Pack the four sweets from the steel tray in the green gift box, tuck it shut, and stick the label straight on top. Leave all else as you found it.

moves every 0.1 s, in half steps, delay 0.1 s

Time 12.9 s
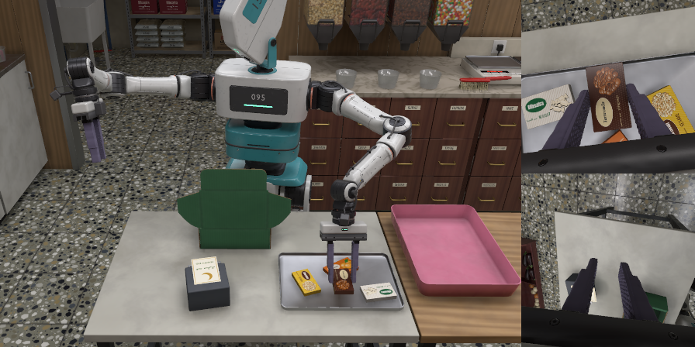C531 R382686578513595473505527596032e376658662 L562759528500593462400500499055e610676607

hold
hold
hold
L490498515
L481496533502500501500
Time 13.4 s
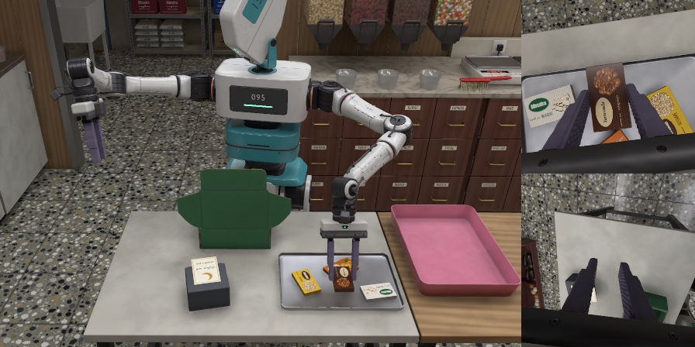C531 R382686578513595473505527596032e376658662 L562757528500593462400500499055e610675607

L475494557509502502500
L474492581515504502500
L476486601520506504500e522484517
L479480611524508503500
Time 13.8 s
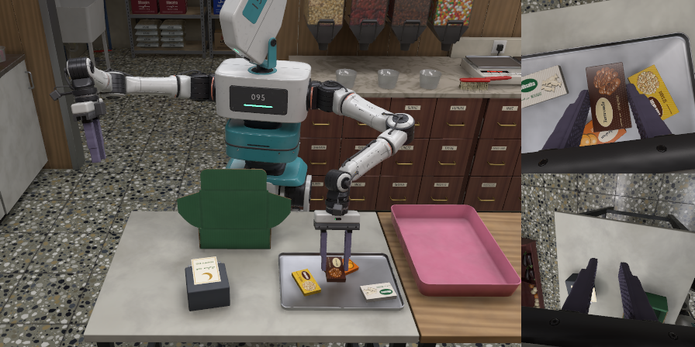C531 R382686578513595473505527596032e376658662 L557756540499595468400499500055e613674610

L482476614528510502500
L482472614527510500500
L479464611527510498500
L476458609527512498500
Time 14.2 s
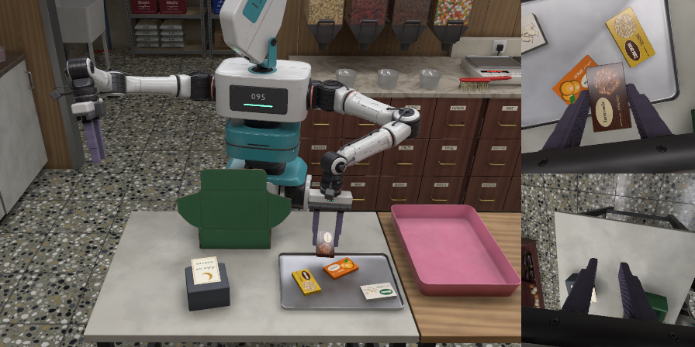C531 R383686578513595473505527596032e375658663 L552751565496599486400497507055e618671614

L471454605526512496500e494476495
L463450601522512496500
L453448593517510493500
L444448585512510492500
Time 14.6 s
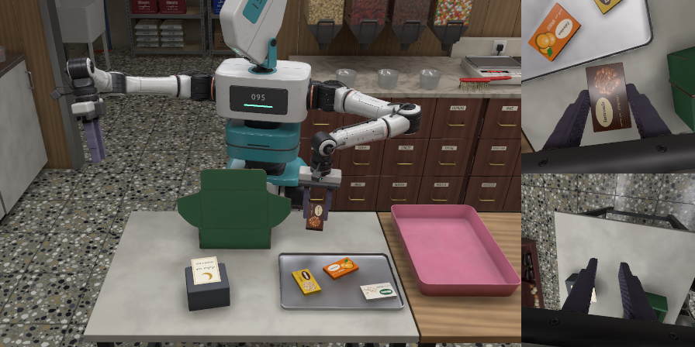C531 R382686578513595473505527596032e376658662 L546741588498600503401497515055e617667613

L432452572504508493500
L421458559496504495500e419464453
L410470541489498497500e407464453
L405484526480494497500e397468455
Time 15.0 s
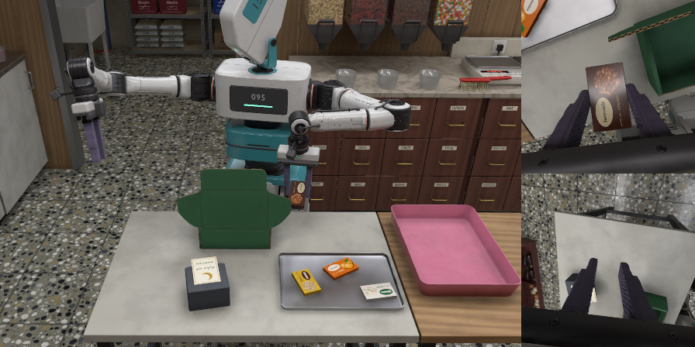C531 R383686578513595473505527596032e376658662 L531731604504600506402502520055e604660604

L403500512475492501500e391476463
L404514499470490505500e388484473
L410528491469486507500e396492481
L418540485469486509500
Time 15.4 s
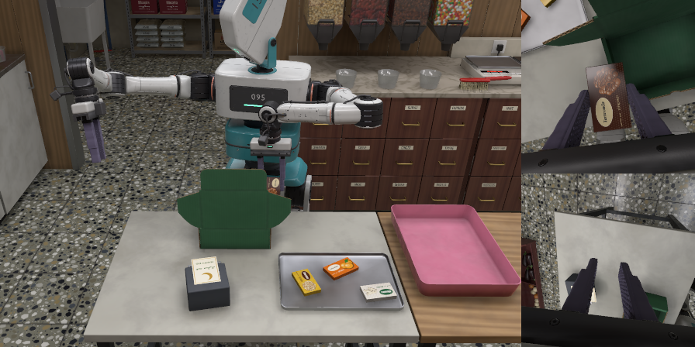C531 R382686578513595473505527596032e376658662 L510730607504599487401506514055e579655596

L430548483471486509500
L443552484476488509500
L463548488483492507500
L483538492491496505500
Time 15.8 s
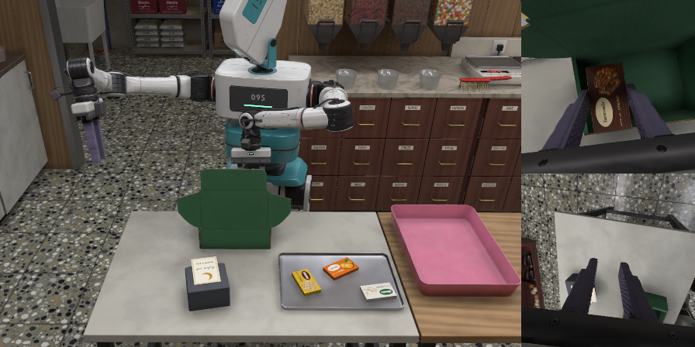C531 R382686578513595473505527596032e376658662 L494740604501594466400502502055e558657594

L494520495
hold
L500500500
hold
L500502500
